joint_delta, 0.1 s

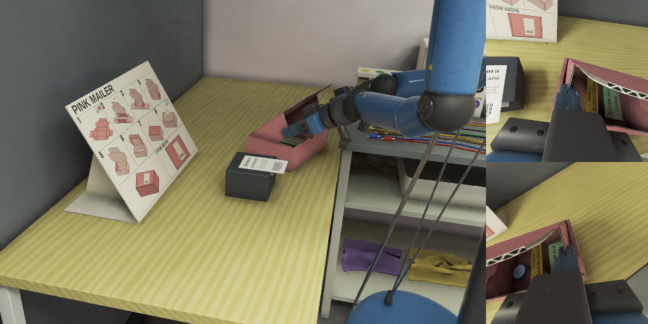R joints -21 -21 97 -46 -28 62, 460 -150 112, 85 -4 -53, -11 -99 -10, 2. L joints -41 -13 92 -55 -43 74, 462 48 113, 85 0 -53, 3 -100 6, 2. Torso joints 789. Base. Camera -101 1185 617, 48 -77 -43, -84 -54 3

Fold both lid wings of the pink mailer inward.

R500500501505500495498 L499501498496501503526 B500500500
